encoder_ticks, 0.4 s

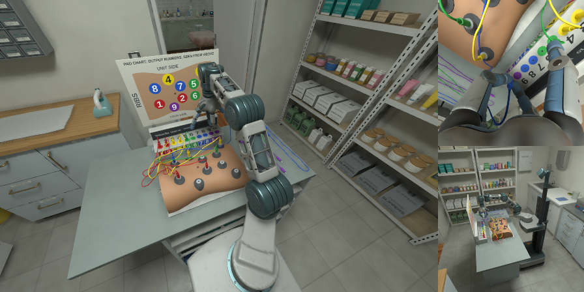R joints 40 -44 36 57 3 88 5, 655 -81 1057, -1 0 -100, 100 -8 -1, 4, tips 0 -11 157, 98 0 156, 0 12 158, -98 0 155. Torso joints 594. Base. Camera 16 133 1568, 65 -27 -71, -38 -93 0
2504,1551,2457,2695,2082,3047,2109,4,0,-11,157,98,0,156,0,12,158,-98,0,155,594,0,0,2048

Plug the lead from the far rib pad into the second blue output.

2385,1633,2560,2637,2254,2993,2124,0,0,8,145,97,0,156,0,-18,137,-98,0,156,594,0,0,2048
